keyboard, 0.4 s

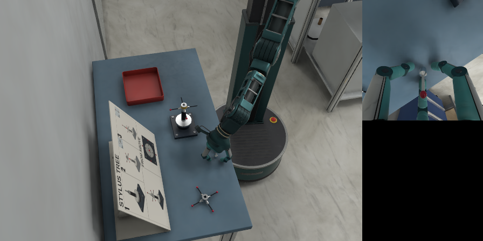R 151 1238 731, 0 100 0, 89 0 46, 41, tips 0 -29 152, 25 15 152, -25 14 152. Base. Camera 1254, 1 81 59, 100 -1 0

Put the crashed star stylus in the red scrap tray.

> r10 x1 index -1 0 0
